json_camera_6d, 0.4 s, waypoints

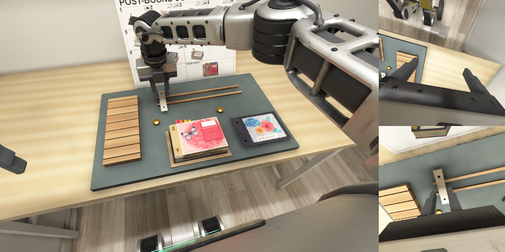R -96 -114 577, 0 58 81, 98 -17 13, 28. L -324 73 252, 0 58 81, -96 21 -15, 110. Base. Head -15 54. Camera 1247, 0 -58 -81
{"right": {"position": [-0.096, -0.114, 0.577], "rotation": [-0.214, -0.794, 0.569, 0.977, -0.172, 0.128], "gripper": 0.028}, "left": {"position": [-0.324, 0.073, 0.252], "rotation": [0.263, 0.784, -0.563, -0.965, 0.213, -0.154], "gripper": 0.110}, "base": [0.000, 0.000, 0.000], "head": [-0.268, 0.947]}

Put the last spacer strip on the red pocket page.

{"right": {"position": [-0.095, -0.098, 0.599], "rotation": [-0.214, -0.793, 0.570, 0.977, -0.172, 0.128], "gripper": 0.027}, "left": {"position": [-0.323, 0.073, 0.252], "rotation": [0.267, 0.782, -0.563, -0.964, 0.224, -0.146], "gripper": 0.110}, "base": [0.000, 0.000, 0.000], "head": [-0.265, 0.947]}
